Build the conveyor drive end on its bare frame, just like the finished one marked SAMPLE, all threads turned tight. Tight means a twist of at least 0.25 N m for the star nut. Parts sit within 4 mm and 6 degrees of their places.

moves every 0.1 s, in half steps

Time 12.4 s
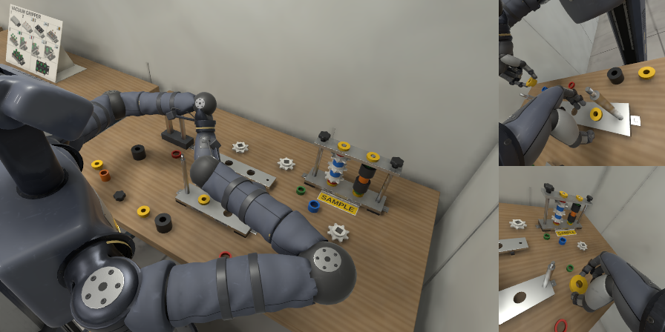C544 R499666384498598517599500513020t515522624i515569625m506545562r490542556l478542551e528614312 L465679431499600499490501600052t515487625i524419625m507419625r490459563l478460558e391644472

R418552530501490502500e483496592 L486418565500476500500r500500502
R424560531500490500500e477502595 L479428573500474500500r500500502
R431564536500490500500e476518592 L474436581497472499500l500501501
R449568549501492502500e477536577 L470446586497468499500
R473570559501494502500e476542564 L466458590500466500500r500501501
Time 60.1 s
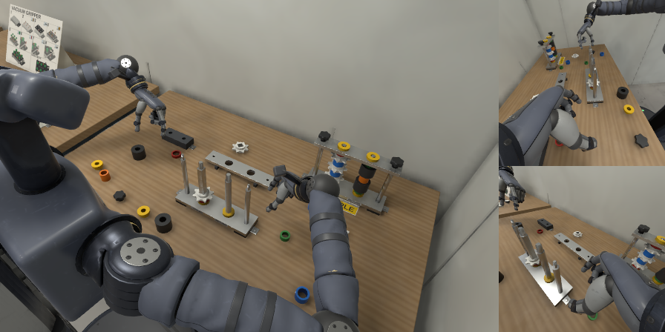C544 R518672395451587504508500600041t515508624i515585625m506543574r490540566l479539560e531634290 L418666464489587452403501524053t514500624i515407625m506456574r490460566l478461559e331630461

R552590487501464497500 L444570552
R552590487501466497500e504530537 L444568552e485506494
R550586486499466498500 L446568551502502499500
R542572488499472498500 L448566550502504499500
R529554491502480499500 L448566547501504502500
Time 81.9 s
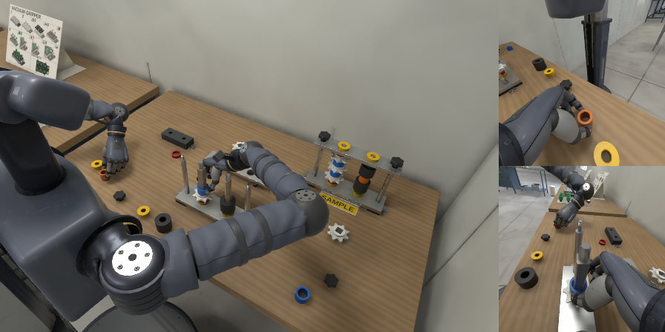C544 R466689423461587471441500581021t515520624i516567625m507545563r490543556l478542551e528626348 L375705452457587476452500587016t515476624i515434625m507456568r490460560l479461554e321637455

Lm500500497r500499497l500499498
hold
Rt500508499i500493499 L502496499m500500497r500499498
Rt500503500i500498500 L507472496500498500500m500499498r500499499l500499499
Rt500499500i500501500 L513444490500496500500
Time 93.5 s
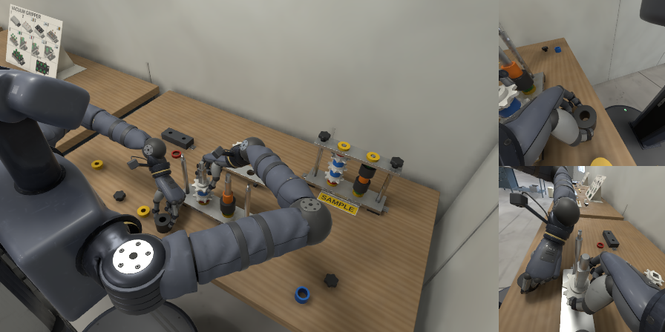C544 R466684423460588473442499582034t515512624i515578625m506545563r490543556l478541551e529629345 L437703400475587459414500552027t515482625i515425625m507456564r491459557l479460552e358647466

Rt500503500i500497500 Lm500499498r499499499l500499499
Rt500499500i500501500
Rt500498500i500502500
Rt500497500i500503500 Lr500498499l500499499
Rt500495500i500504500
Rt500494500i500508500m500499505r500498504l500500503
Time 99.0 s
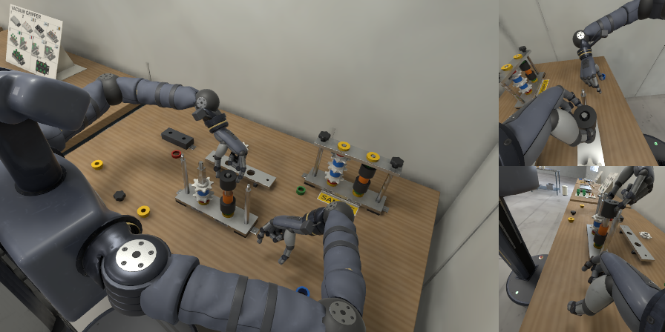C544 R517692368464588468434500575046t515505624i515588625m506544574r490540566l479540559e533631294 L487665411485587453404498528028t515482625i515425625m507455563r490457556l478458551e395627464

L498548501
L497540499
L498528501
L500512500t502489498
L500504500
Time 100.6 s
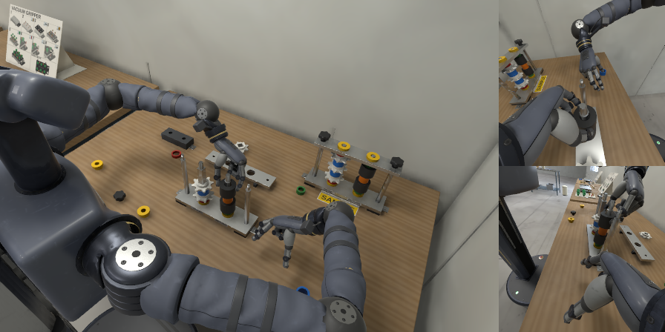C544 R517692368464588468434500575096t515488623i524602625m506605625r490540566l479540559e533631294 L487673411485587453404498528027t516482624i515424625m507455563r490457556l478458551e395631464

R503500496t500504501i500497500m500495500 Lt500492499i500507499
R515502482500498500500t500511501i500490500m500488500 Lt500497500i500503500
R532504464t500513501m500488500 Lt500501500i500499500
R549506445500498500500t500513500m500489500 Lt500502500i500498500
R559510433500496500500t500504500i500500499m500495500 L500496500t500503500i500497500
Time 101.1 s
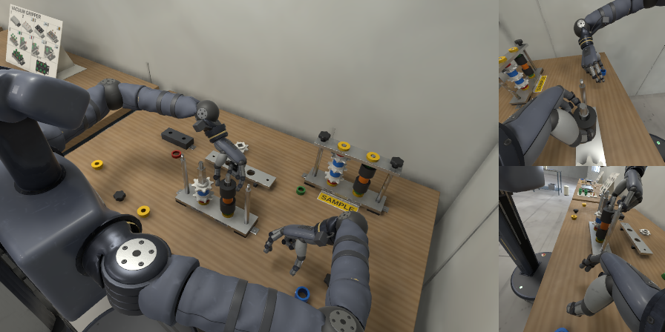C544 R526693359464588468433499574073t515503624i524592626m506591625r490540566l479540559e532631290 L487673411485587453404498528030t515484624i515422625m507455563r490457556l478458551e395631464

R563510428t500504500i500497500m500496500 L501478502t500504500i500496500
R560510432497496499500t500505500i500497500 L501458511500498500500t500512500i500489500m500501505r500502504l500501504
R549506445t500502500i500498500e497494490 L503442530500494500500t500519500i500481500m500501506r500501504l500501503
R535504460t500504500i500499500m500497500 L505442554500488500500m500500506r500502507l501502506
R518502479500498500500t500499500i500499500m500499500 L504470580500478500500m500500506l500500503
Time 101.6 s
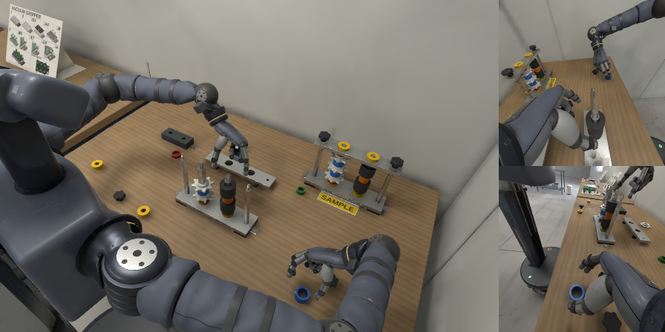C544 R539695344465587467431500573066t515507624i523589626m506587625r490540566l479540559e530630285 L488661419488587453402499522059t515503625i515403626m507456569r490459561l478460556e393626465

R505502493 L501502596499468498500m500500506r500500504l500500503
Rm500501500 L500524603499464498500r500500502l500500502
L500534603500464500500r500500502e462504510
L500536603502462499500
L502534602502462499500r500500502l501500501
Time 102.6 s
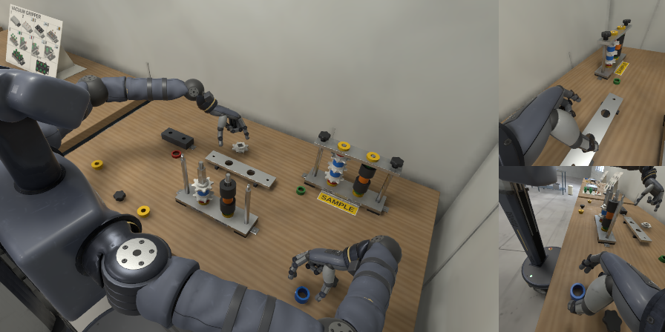C544 R539695344465587466431500572067t515506624i523588626m506588625r490540566l479540559e530631285 L490679474522587456410500455060t515505624i515402625m506456574r490459566l479461560e379631468

L514558591502466499500
L517562584500468500500
L519562579500470500500
L519554563503476501500
L516540546503482501500
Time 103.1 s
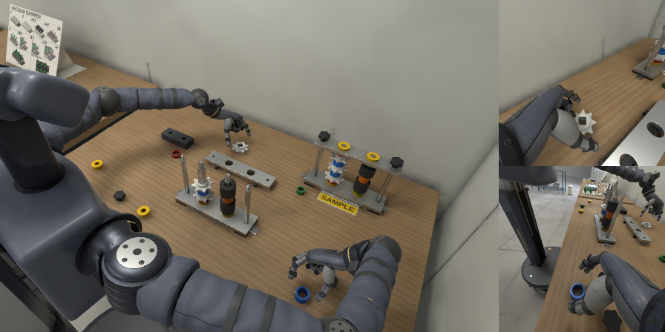C544 R539695344465587466431500572067t515506624i523588626m506588625r490540566l479540559e530630286 L495695495532588463425499434060t515505624i515402625m506456574r490459566l479461560e387639465

L511522524
hold
hold
hold
R500520500t500504500i500497500m500496500
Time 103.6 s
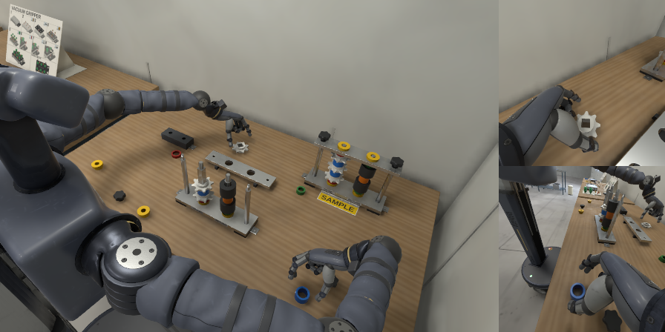C544 R539695344465587466431500572067t515506624i523588626m506588625r490540566l479540559e530630286 L495697497533588465427500432060t515505624i515402625m506456574r490459566l479461560e390641464

R501538502t500512500i500489500m500488500
R501546502t500512500m500488500
R500544500t500511500i500489500m500488500
R497532499t500510500i500488500m500488500
R498516501t500509500i500489500m500495500
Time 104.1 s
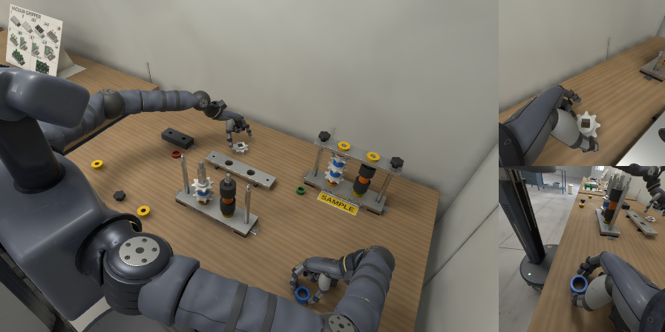C544 R539706344465587466431500572035t515521625i523572626m506570626r490540566l479540559e531634289 L496697497533588465427500432060t515505624i515402625m506456574r490459566l479461560e390640464

R500506500t500508500i500494500m500495500
R500502500t500500499i500499499m500498499
Rt500504499i500498499m500495499r500500498l500500499
Rt500505498i500497499r500500497l500500497
Rt500508499i500496500m500495499
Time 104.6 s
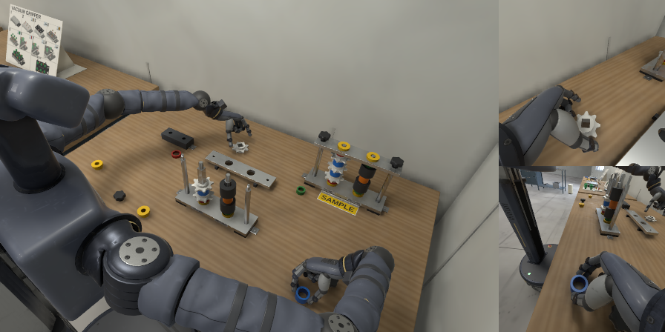C544 R539706344465587466431500572032t515521624i524569625m506569626r490540564l479540557e531634289 L496697497533588465427500432060t515505624i515402625m506456574r490459566l479461560e390640464

Rr500500497
Rr500500497l500500498
Rl500501498
Rr500500497l500501498
hold
Rr500501498l500501498
R500502500
hold
Ri499497499r499501499
Rt500509499l500500499
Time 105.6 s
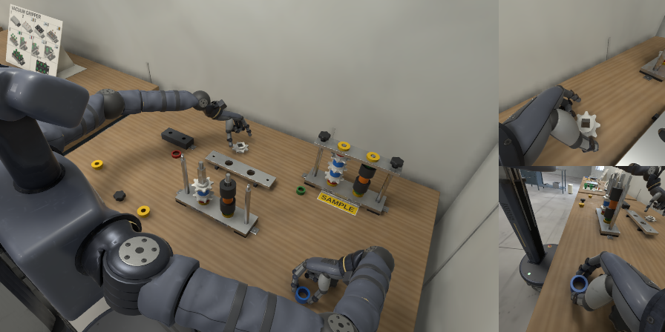C544 R539706344465587466431500572032t515522625i524568626m506569626r490541558l478541553e531634289 L495697497533588465427500432060t515505624i515402625m506456574r490459566l479461560e390640464

Rt500510498i499496499m500495498r500501498
R498488501499502498500t501513497i499495499m500493498
R494464506r500501499l500500499
R488436516502506499500i499494499
R478418526500512500500r499501499
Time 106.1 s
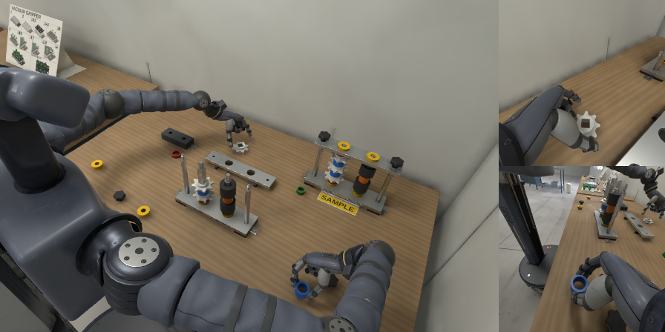C544 R538699345465588467432500574031t516522624i523569626m506569626r490542556l478542551e530632286 L496697497533588465427500432060t515505624i515402625m506456574r490459566l479461560e390640464

R471410534500516500500
R470408537501516502500
R469410538501516502500
R465412540500514500500t500511498i500495499
R459416546500514500500t500509498i500496498m500495498e500478500 Le501500502
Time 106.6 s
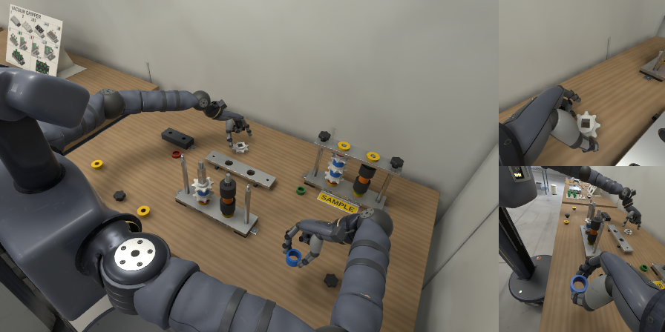C544 R529675356461588473444500583031t516522624i524568626m506569626r489543556l478542551e529627281 L496697497533588465427500432060t515505624i515402625m506456574r490459566l479461560e390640464

R455422550499514503500
R452430557501514502500i499496499
R447440561500512500500i499497500
R442448564500512500500
R438456569501512502500
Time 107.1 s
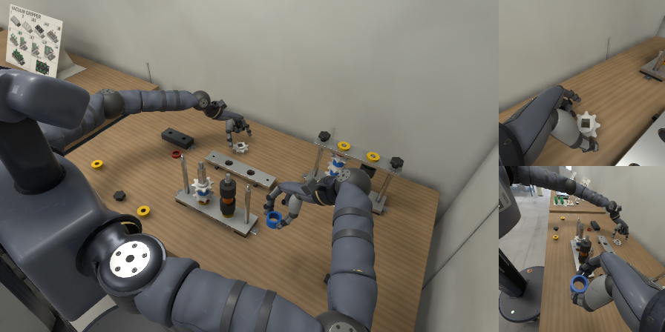C544 R515657371458588477454501589032t515522624i524569626m507569625r489543556l478542551e530622286 L496697497533588465427500432060t515505624i515402625m506456574r490459566l479461560e390640465

R435466573501510502500e514484545
R434474574500508500500e514478554
R434480574500508500500t500510498i500495499m499494498e512478555
R432486575501508502500t501511498m499493498
R430488576501508502500t501513498i499494499
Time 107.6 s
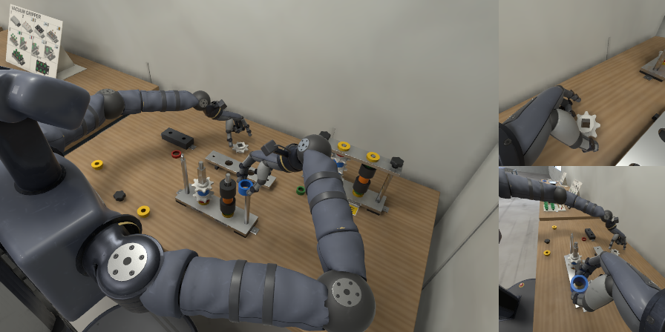C544 R497650392456587481461501592031t515522624i524568626m506569625r489543556l478542551e534617301 L496697497533588465427500432060t515505624i515402625m506456574r490459566l479461560e390641465

R429490574502508499500
R431494573502510499500m500493498
R429500574500516500500e499476567
R430506571500522500500e495472565
R431510569503526501500e490468560
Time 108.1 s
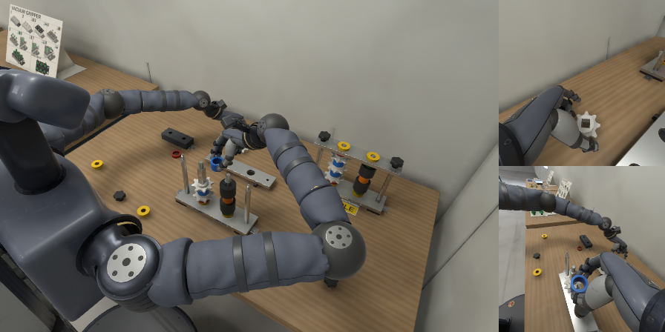C544 R478649412454588486473501596031t516522624i523568626m506569625r489543556l478542551e534612320 L496697497533588465427500432060t515505624i515402625m506456574r490459566l479461560e390640465

R436514558503526501500
R451514543502522499500
R470510528500516500500
hold
R499500503
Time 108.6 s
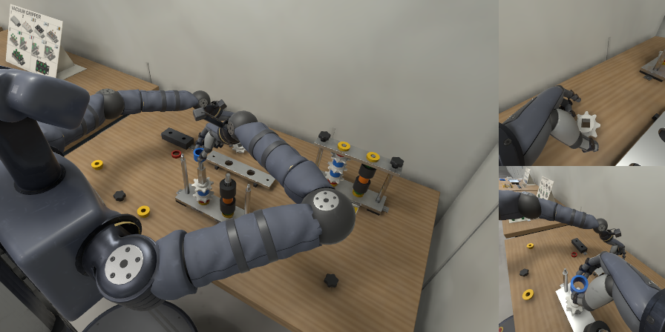C544 R466652422452587494489501599031t516522624i523568626m506569625r489543556l478542551e531606331 L495697497533588465427500432060t515505624i515402625m506456574r490459566l479461560e390640465

R502500499
hold
R500510500502500499500t500519495i499491497m500490496 L498510501t500492500i500508500
R500524500503500498500t501521494i499490497m500489496 L498526501t500488500i500512500
R500536500t501523494i499489497m500487496 L500538500t500489500i500511500
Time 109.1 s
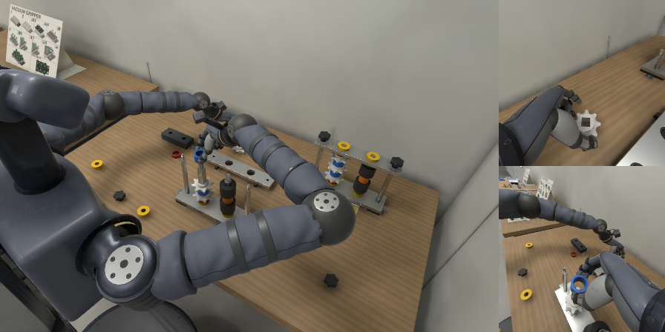C544 R466654423453588496489499599030t515523624i523568625m506568625r489543556l478542551e532607331 L495700497533588465427500432050t515498625i515409626m506456574r490459566l479461560e391642464

R502542499t501516496i499492498m500491497e503510501 L502542499t500490500i500511500
R500540500 L500534500t500489500i500512500
R499530498 L500520500t500495500i500505500
R499530498 L500508500t500495500i501505500r500500499l500500499
R500538500 Lt500488499i501512499m500500497r500500497l501500498
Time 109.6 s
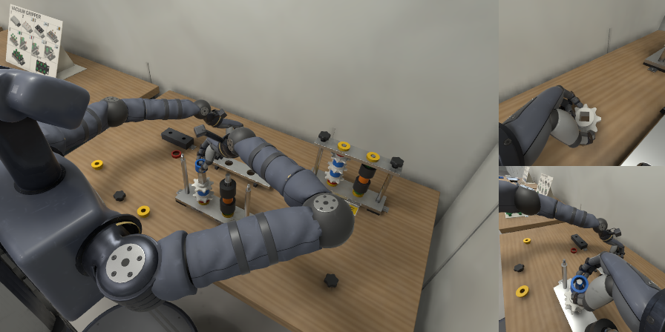C544 R466664422453588496489499599031t515522624i524568625m506568625r489543556l478542551e532611331 L496707497533588465427500432035t516488625i515420626m506456574r490459566l479461560e392646462

R501548502 Lt501480497i502520497l501500497
R500554500 L500502500t501479496i502520496m500500497r500500497
R500548500 Lt501477496i502523495m500500497r500500497l501500497
R500534500e499508507 Lm500500497r500500497
R500520500 Lm500500497r500500497l501499498
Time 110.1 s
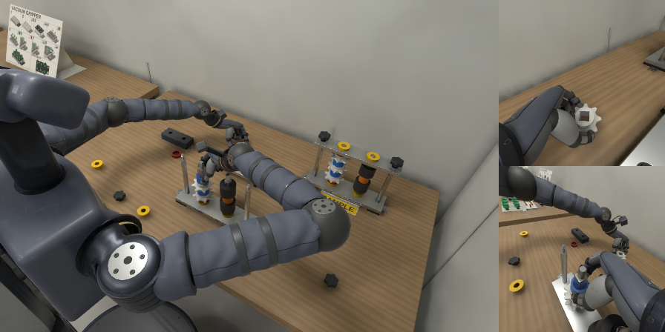C544 R466676423452588496489499599031t515522624i524568625m506568625r489543556l478542551e532616334 L496707497533588465427500432033t516486624i515422625m507456569r490460562l479461555e392646462

L500502500499500498500m500500497r500500497l500500498
hold
Lm500500497r500499497l500500498
hold
Rt500508499i500496500m500495499 L498488497m500500497
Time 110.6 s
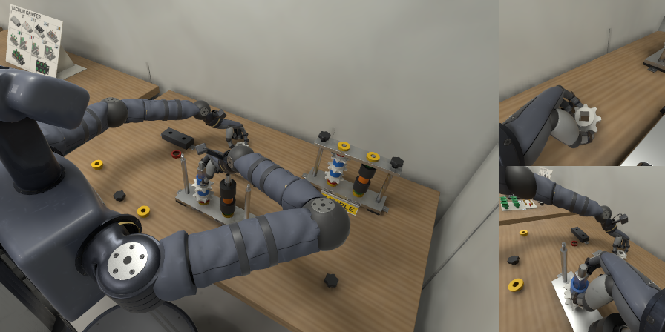C544 R466677422453588496489499599030t515522624i524568625m506568625r489543556l478542551e532616334 L496707497533587464427500432033t516487624i515422625m507456565r491459558l479461553e392647462

Rt500499500i500499500m500499500 L495464491500502500500m500499498r499499498l500499499e485470515
Rt500498500i500501500m500502500 L492436482502508499500
Rt500498500i500503500m500503500 L485418469500514500500
R497488499500502500500t500497500i500504500m500504500 L480410461500516500500
R495468498502504499500t500493500i500509500m500509500r500499502l500500501 L479406459500518500500r500499499l500499499
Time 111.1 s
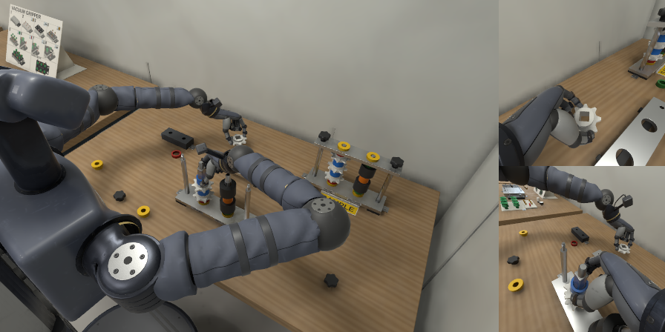C544 R466676422452588496490499599037t515519624i524571626m506571626r489543556l478542551e532615334 L492690491531587462421501438033t515487624i515422625m507455563r490458556l479460551e384637467

R488442500501510497500t500488500i500515500m500514500r501497503l500500503 L478408457500520500500e466452512
R481418499499520494500t500491500r500498506l501499503 L479408454500520500500
R487412498500530491500r500499504l501498506e482414492 L477412451500520500500
R505418497500534491500l501499503e481420483 L474416446498522501500
R526434497498536492500r500500502l500500503 L473426439498526501500
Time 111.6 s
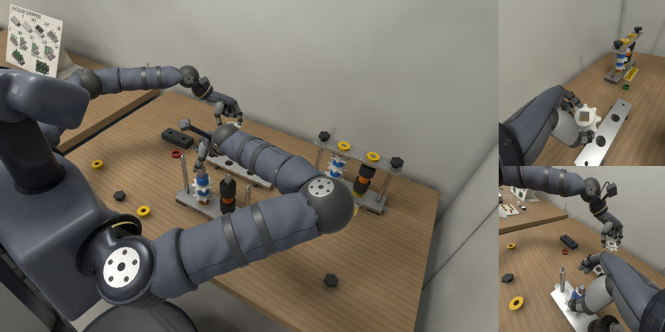C544 R465657423458591505510499599061t515509625i524585626m506585625r490541562l478540557e529598331 L486667478523588458411501454033t515487624i515422625m507455563r490457556l478459551e375625469

R546452497498536492500r500500502l500500502 L475434431500528500500
R564466499498536492500 L473444423500530500500
R574480498498536492500r500500502 L470450418498532501500
R578488500495536491500r500500502 L468460415498534501500
R581494501495536491500r500500502l501500501e496486484 L468468410500536500500e491490500
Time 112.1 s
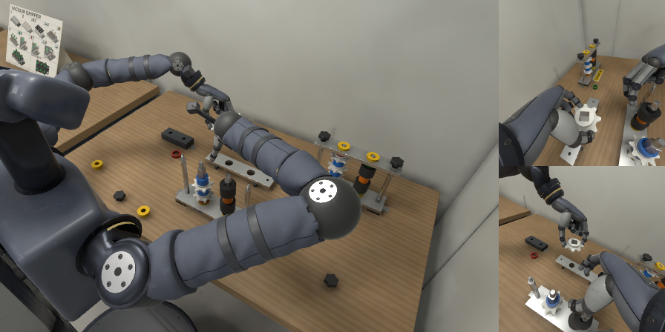C544 R482648423469594516543499590062t515508624i524585626m506585625r490540564l478540559e528592323 L478652456510588453402501481033t515487624i515422625m507455563r490457556l478459551e370621469

R579500502495536491500e495486491 L470474409500536500500e495490498
R575506504495536491500l501499501e495490498 L467476408498534501500e501494502
R572510506493536492500e496494509 L469488407498532501500
R570516507493534492500e497496515 L471504411498528501500
R568522510494534494500e495496524 L475520422497520499500
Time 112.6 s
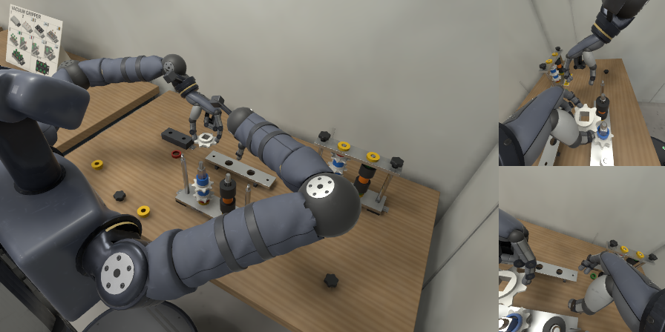C544 R503650424482596519570499571062t515508624i524585626m506585625r490540566l479539560e527589324 L469648431495588452401500511033t515487624i515422625m507455563r490457556l478459551e369620469

R566528511493536495500 L482530444
R561532512492536493500 L489526467500502500500
R558538513492536493500 L496512489
R557544516493536495500 L499504498
R555548517492536498500
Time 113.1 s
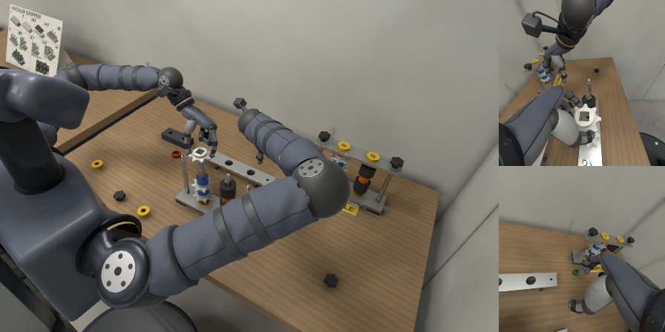C544 R520660428492598517590500544062t515508624i524585626m506585625r490540566l479539560e525591334 L466653423493588452401501515033t515487624i515422625m507455563r490457556l478459551e369622469

R554554518491536496500
R552558519491536496500e487522562
R548560521492536498500e484528566
R548562521492536498500e484536566
R548564521492536498500
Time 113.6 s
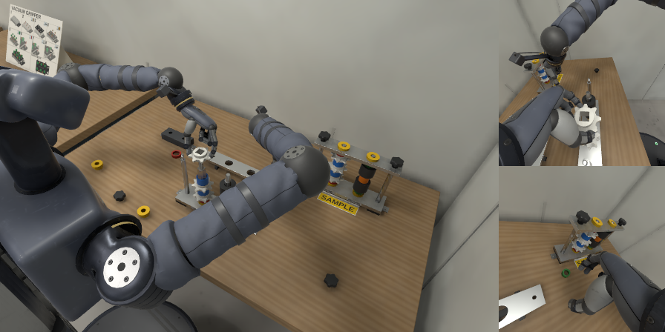C544 R535676433499600510599500511062t515508624i524585626m506585625r490540566l479539560e522599350 L466653423493588452401501515033t515487624i515422625m507455563r490457556l478459551e369622469

R550562520490536499500
R550562520491536500500
R549560523493534499500e479582560
R543554520493530499500e475580550
R537544514494526501500e472568543
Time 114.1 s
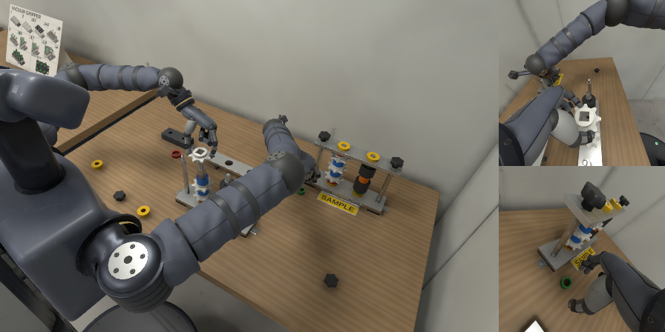C544 R548692438500600501598500479062t515508624i524585626m506585625r490540566l479539560e516617366 L466653423493588452401501515033t515487624i515422625m507455563r490457556l478459551e369622469

R524526507497518499500e480548530
R510512501
hold
hold
R500498500500500500500
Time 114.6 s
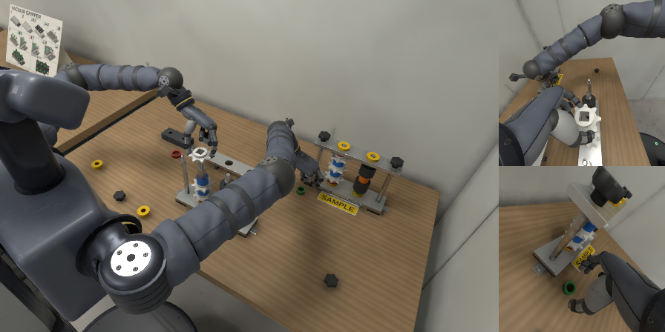C544 R551696439501600500596499472062t515508624i524585626m506585625r490540566l479539560e513624370 L466653423493588452401501515033t515487624i515422625m507455563r490457556l478459551e369622469

hold
hold
R500518500t500508500i500493500m500491500 L499516498t501480497i502519497
R500538500501498502500t500512500i500489500m500488500 L499534498t501483498i501516498
R500548500i500489500m500488500 L500542500t501485498i501515498
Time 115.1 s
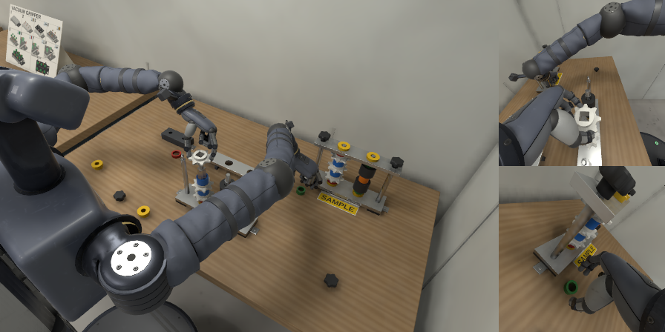C544 R551700439500600500596500472050t515514625i524580626m506578626r490540566l479539560e513626371 L466656423493588452401501515033t515487624i515421625m507455563r490457556l478459551e368624469

R500542500t500510500i500487500m500487500 L500540500t501486498i501514498
R498530501t500510500i500487500m500489500 L499534498t501487498i502513498
R500516500t500510500i500493500m500494500 L499528498e502510499
Rt500500499m500499499 L499534498t501488499i502512499e502510499
Rt500503499i499498499m500498499r500500499l500500499 L499540498e496510500
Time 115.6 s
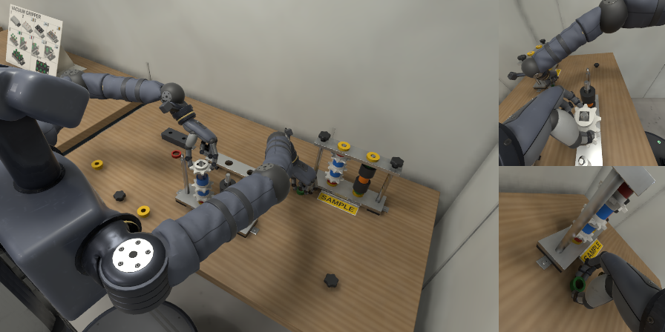C544 R551707439500600500596500472027t515525625i524567626m506567626r490540566l479539560e512631372 L466666423493588452401501515034t515487624i515421625m507455563r490457556l478459551e368628469

R500502500t500506498i499495498m500495498r500500497l500500497 L500536500i501511499e496514500
R500500500t501508498l501500497 L500524500t501489499
Rt501510498i499495499m500494499r500500497 L500512500
Rr500500497l501501497 L499504498
Lt500489499
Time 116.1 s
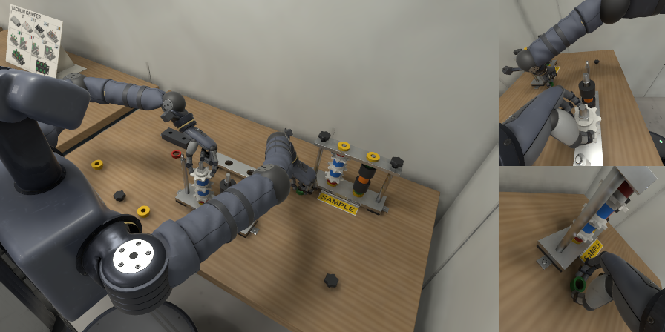C544 R551707439500600500596500472025t515525624i524565625m506565626r490540562l479539556e512631371 L466672423494588452401501515034t516487624i515421626m507455563r490457556l478459551e368630469

Rr500500497
R500496500t500511498i500494499m500495498r500501497l500500498 Lt500492499i500508499
R496474497500498500500t500512497m500494497l500500498 L500500500t500497500i500503500
R490448494500494500500i499494498r500501497l500500498 Lt500501500i500499500
R479426491500490500500t501513497l500501498e525440468 Lt500502500i500498500
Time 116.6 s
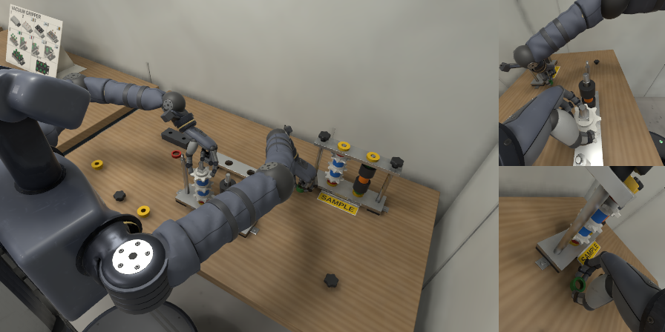C544 R550702439500600500597500474024t515525624i524564626m507564625r490541558l479540553e514627369 L466672423494588452401501515035t516488624i515420626m507455563r490457556l478459551e368630469

R470412487500486500500r500501498e526426460 L499496498t500503500i500497500
R467404482500482500500e525422459 L500482500t500504500i500496500
R465404483498482501500 L503464501t500506500i500493500m500501505r500500503l500501501
R462406482498480501500r499502499l500501499 L512442505m500502507r500501503l500502505
R458410482499480503500 L521426513500502500500m500502508r500502507l500501504
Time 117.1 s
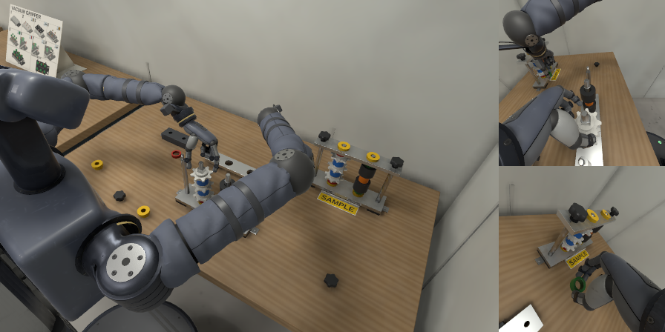C544 R541677435500600500600500490024t515525624i524565625m507564625r490542556l478541551e520608359 L467664423494588452401501515044t515494624i515413626m507456567r490458558l478460552e369627469

R450414480501478502500e507442459 L516428528503508501500m500500506r500501504l501501506
R442420478500474500500e503442460 L500440541506514499500m500499504
R432430476498470501500 L475468558510518497500r500500502l501501504
R422440475498468501500e503478480 L453496568514522497500r500500502l500500502e470498500
R415454474498468501500e500466468 L441516570514526497500m500500501r500500502l500500502e460506502
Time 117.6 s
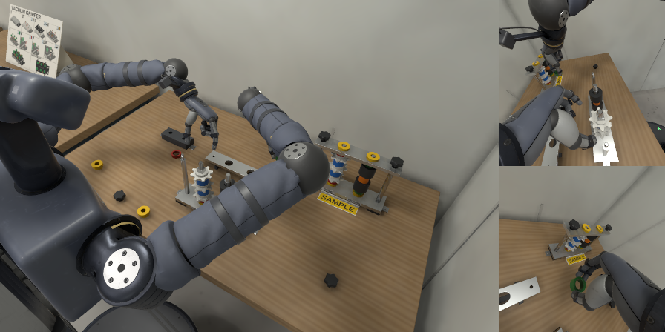C544 R524656428500600499599500515024t515525624i524565625m507564625r489543556l478542551e522595348 L464653436489591460404501528046t515495624i515412626m507456573r490459563l479461559e368623469

R412464474500466500500e495460471 L436526570513526495500r500500502e456512499
R407474474500466500500e495470478 L434532567513526495500e456516499
R405482473499464503500e497482486 L434532567513526495500e460514497
R406488475498464501500e495484491 L438536565513526495500r500501501e463514495
R410488475498466501500e494484494 L442544564512526493500e468516495
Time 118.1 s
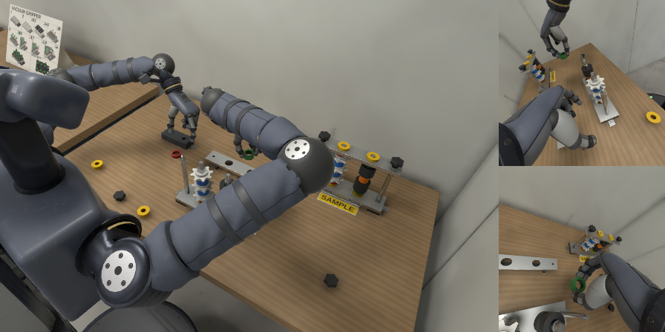C544 R499650421500600499588500547024t515525624i524565625m507564625r489543556l478542551e521588342 L446661455486596475414501551046t515495624i515412626m507456574r490459565l478461560e357627469

R424498467498466501500e499490487 L454558558512526493500
R444508460498468501500 L467572548512526493500
R472516458499474503500 L490586531510524494500
R495520462499480503500 L510588517508518493500
R502516476 L521574504506512494500
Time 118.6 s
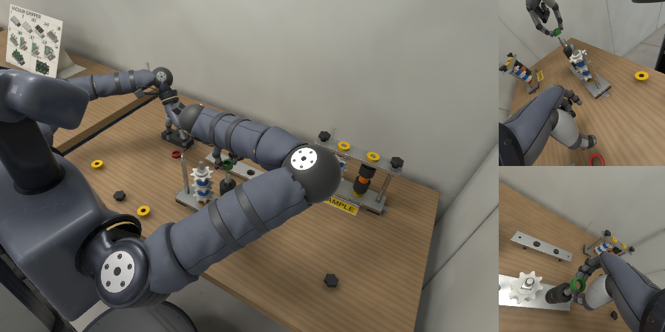C544 R486652411500600499573501568024t515525624i524565625m507564625r489543556l478542551e523588336 L440681466488598487427501568046t515495624i515412626m507456574r490460566l478461560e355635468

R501506493500496500500 L520554498505508497500
R498500501 L511528499
hold
L500500500
hold
